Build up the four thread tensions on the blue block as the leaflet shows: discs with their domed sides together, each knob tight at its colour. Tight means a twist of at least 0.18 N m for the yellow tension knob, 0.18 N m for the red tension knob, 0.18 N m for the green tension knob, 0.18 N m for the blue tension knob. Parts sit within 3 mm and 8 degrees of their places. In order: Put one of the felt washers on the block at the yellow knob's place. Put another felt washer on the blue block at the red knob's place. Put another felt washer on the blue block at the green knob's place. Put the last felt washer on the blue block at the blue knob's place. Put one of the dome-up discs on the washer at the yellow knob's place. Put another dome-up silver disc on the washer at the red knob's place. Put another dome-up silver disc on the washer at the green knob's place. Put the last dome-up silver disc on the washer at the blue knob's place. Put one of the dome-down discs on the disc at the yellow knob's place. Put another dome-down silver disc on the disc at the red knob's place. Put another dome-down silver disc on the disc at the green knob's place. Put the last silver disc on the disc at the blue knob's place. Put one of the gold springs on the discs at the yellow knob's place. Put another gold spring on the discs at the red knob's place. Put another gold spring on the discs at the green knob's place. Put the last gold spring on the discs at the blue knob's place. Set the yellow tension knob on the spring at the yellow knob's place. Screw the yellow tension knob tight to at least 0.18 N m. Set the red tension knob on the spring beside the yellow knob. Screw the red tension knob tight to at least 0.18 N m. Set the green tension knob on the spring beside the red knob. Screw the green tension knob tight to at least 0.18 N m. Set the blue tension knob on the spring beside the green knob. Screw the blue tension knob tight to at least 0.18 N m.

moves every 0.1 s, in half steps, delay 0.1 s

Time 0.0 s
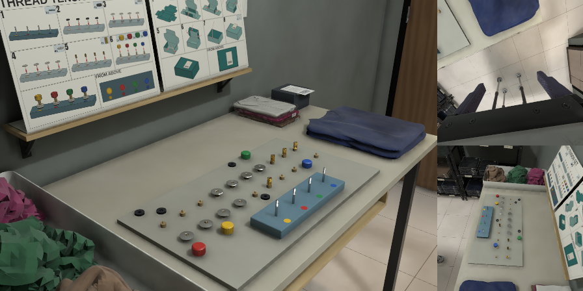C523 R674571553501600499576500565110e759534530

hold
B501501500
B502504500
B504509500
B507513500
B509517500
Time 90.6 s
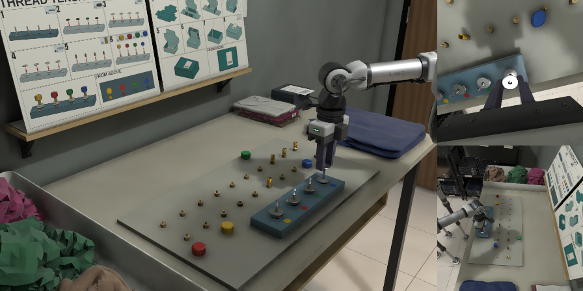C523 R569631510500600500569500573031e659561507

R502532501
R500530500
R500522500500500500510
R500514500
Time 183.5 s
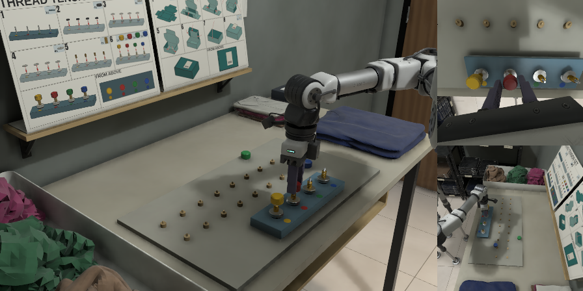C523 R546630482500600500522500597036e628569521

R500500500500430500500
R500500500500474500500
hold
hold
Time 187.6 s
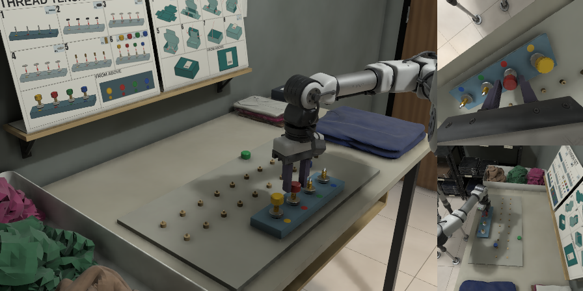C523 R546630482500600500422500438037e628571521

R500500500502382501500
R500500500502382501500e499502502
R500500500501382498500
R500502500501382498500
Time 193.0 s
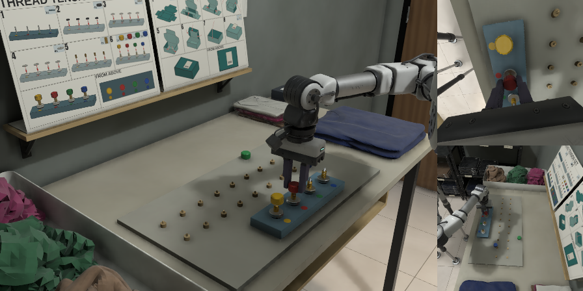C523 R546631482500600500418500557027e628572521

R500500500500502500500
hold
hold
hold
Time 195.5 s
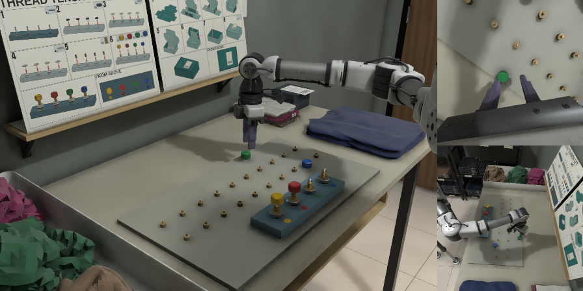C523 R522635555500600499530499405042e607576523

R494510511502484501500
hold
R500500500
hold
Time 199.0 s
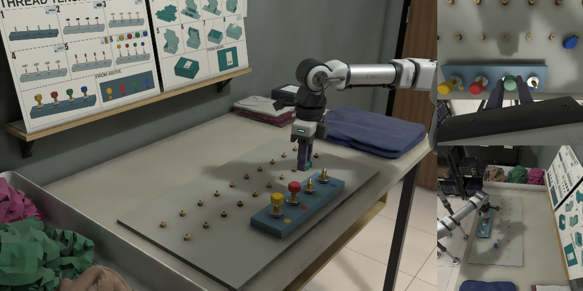C523 R555626500499600500537500593027e644571516

R513506480500464500500
R505506491500484500500
hold
R500500500
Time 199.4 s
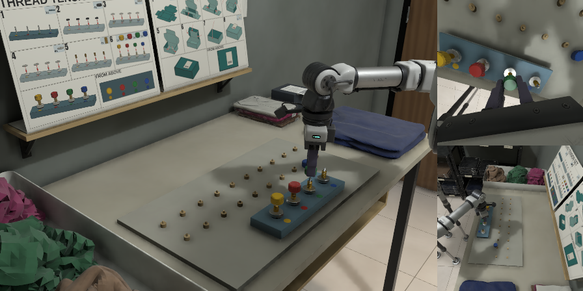C523 R557627496500600500514500599027e646571515

hold
R500502500
R500504500
R500508500
R500510500
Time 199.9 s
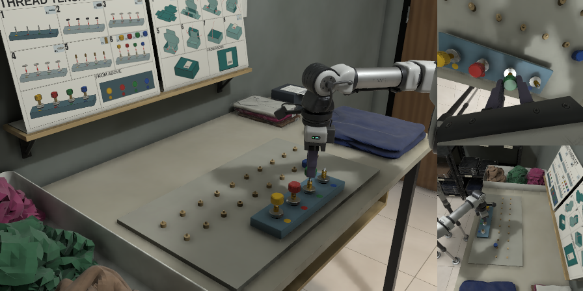C523 R557628496500600500514500599027e646572515

R500512500
R500510500
R500508500
hold
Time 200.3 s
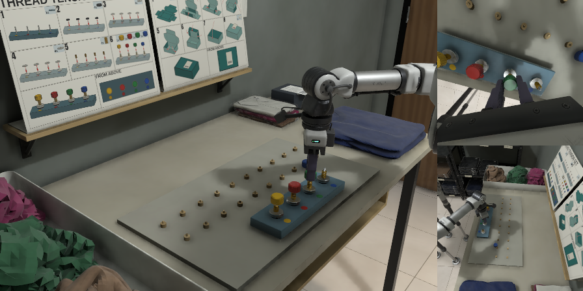C523 R557629496500600500514500599027e646572515

hold
R500502500500550500500
R500500500500598500500
R500500500499618502500e503504499
R500500500499620502500
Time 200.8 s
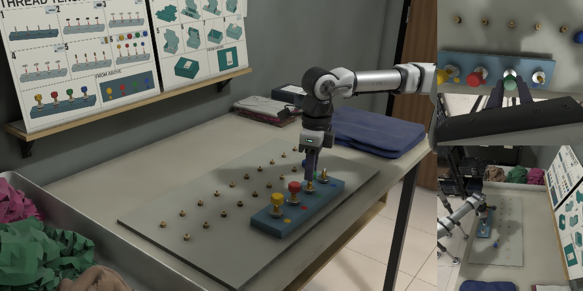C523 R557629496500600500557500582027e646572515

R502500501499620502500e505506498
R502500501499620502500
R502500501499620502500
R500500500499620502500e503504499
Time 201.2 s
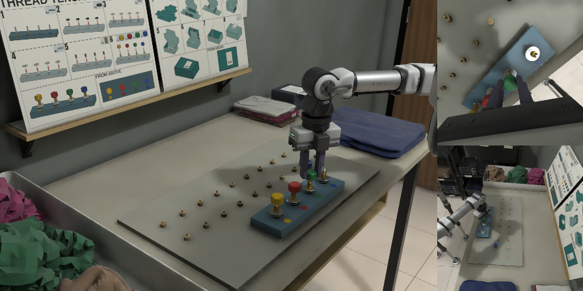C523 R557629496501600500600499507027e646572515

R502500501499620502500
R502500501498620504500
R502500501499620502500
R502500501499620502500e504506497
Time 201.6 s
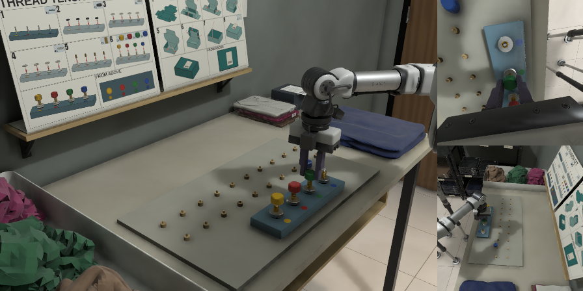C523 R557629496500600499568499426027e646573515

R502500501500618500500
R502500501500618500500
R502500501500620500500
R502500501500620500500e500506500
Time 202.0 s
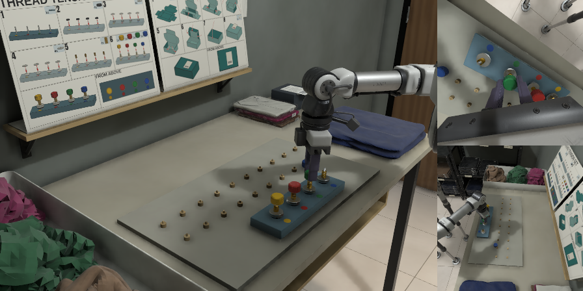C523 R557629496500600500486500401027e646573515

R501500498500620500500
R500500500499620502500
R500500500499620502500
R500500500499620502500
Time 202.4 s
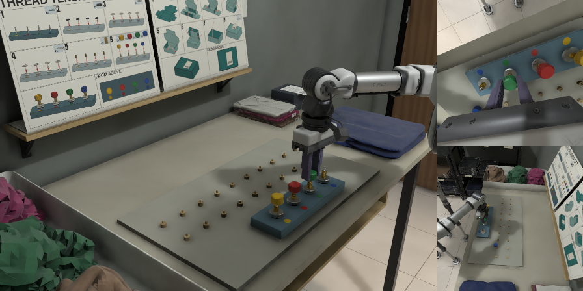C523 R557630496500600500414500450027e646573515

R500500500497620501500
R500500500499620502500e500510500
R500500500499620502500
R500500500499612502510
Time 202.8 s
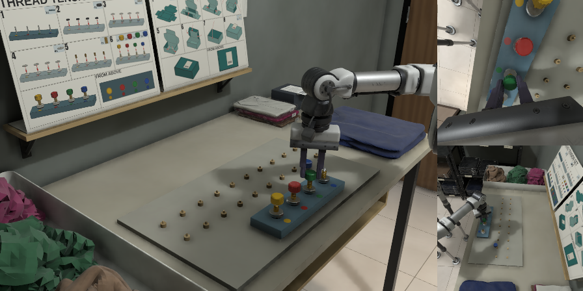C523 R557630496501600500403500525027e646574515

R500500500499570502509
hold
R500500500500504500500
hold
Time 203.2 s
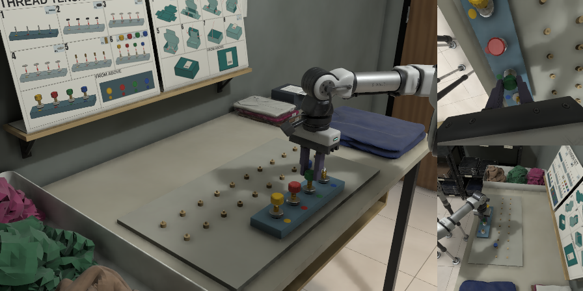C523 R557630496500600500430501571036e646574515

hold
R500500500502492501500
R500500500502450501500
R500500500500406500500
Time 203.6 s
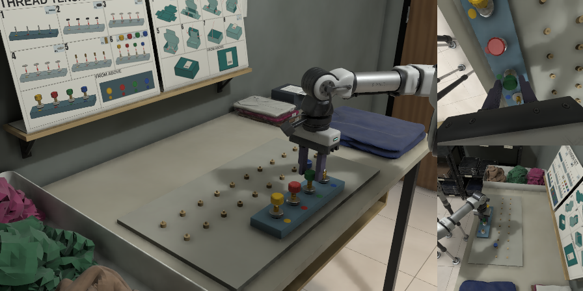C523 R557630496500600500428500570036e646574515

R500500500500384500500e501504498
R502500501501380498500
R502500501501380498500
R500502500500380500500
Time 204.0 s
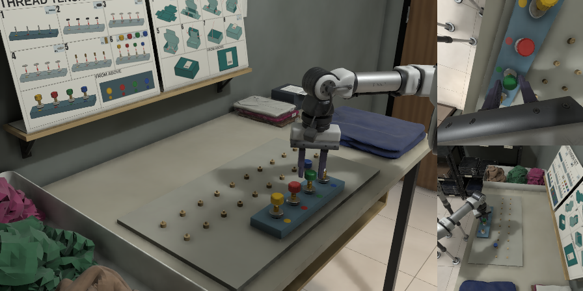C523 R557630496500600500400500499036e646573515

R500500500500382500500e503502499
R500500500501382498500
R500500500501380498500
R500498500500380500500
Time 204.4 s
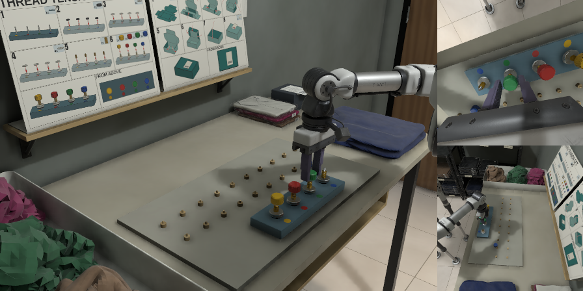C523 R557630496500600500447500415036e646573515

R500500500500380500500
R500500500502380501500
R500500500500380500500e503506499
R500500500501380498500
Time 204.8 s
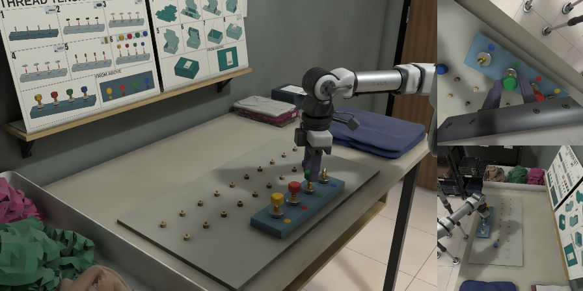C523 R557630496500600500534500406036e647573515

R500502500501382498500
R500502500501382498500
R500500500500380500500e503504499
R500498500500380500500
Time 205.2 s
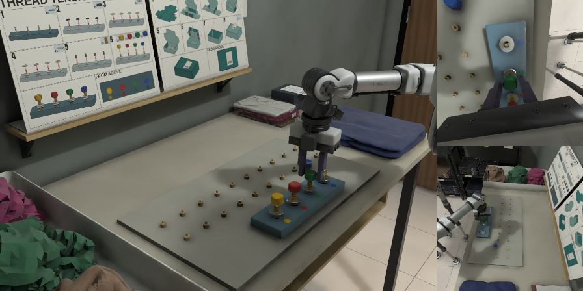C523 R557630496500600500590500456036e646572515

R500498500500380500500
R500500500501380498500
R500502500501380498500
R500500500500380500500e498504499
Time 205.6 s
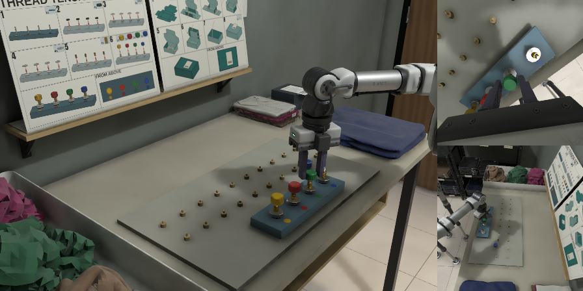C523 R557630496500600500585500553036e646572515

R500500500500382500500
R500500500502390501483
R500500500503430499500
R500500500501474498500
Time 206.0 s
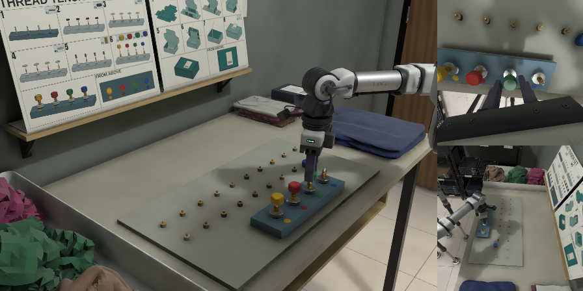C523 R557630496500600500525500597036e647572515

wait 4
R500500500500500500490
hold
hold
R500500500499550502500e501510498
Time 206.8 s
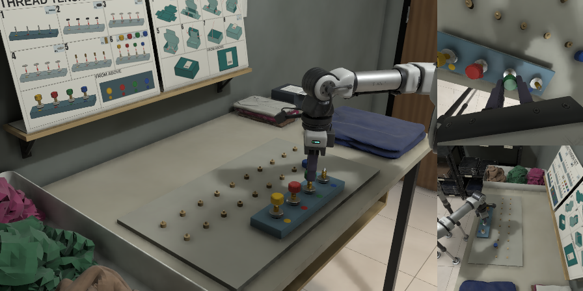C523 R557630496500600500514500599027e646572515

R500500500499600502500
R500500500499618502500
R500500500499618502500
R500500500499620502500
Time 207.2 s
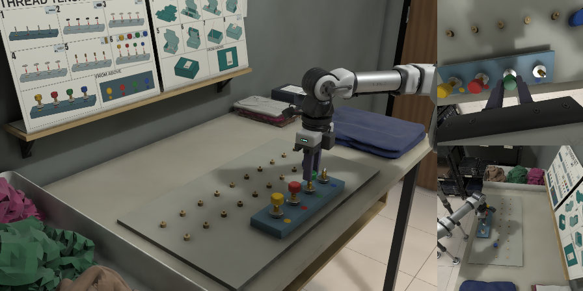C523 R557630496500600501574499567027e646572515

R500500500498620504500
R500500500498620504500e508508497
R500500500498620504500
R500500500499620502500
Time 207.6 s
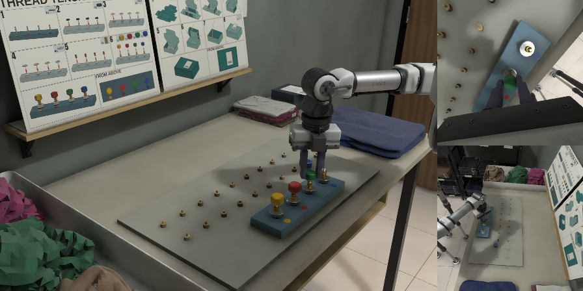C523 R557630496501600500599499484027e646573515

R502500501499620502500e504508497
R502500501501620503500
R502500501501620503500
R502500501499620502500
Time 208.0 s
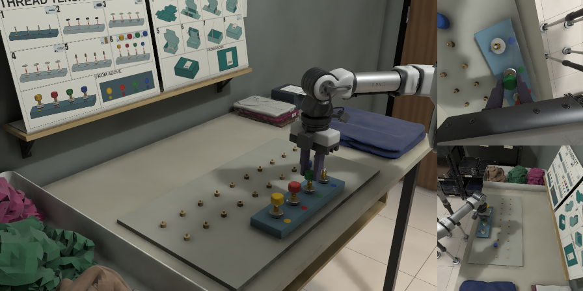C523 R557630496500600500559500419027e646573515

R502500501500620500500
R502500501500620500500
R502500501500618500500e500508500
R502500501500618500500
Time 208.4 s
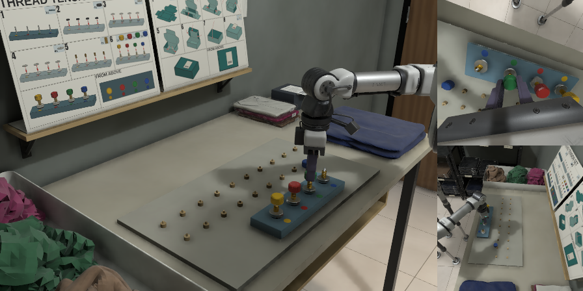C523 R557630496500600500474500403027e646573515

R502500501500620500500
R503500499499620502500
R501500498499620502500
R501500498499620502500e503506499
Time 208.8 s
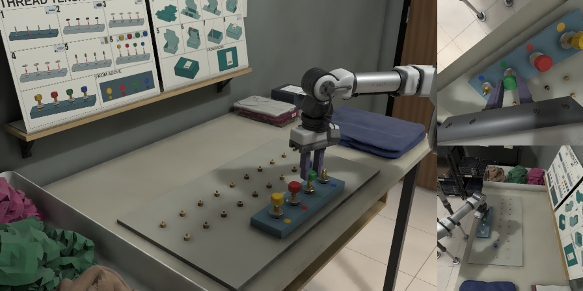C523 R557630496500600500409500460027e646574515

R500500500499620502500
R500500500499620502500
R500500500499612502510
R500500500499570502500
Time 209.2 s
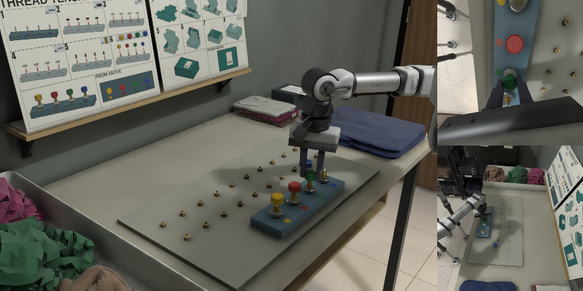C523 R557630496501600500411501546027e646574515

hold
hold
hold
hold
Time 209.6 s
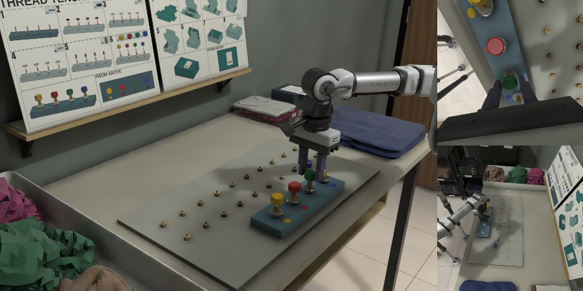C523 R557630496501600500430500571037e646574515

R500500500500492500500
R500500500500452500500e503510499
R500500500500406500500
R500500500500384500500
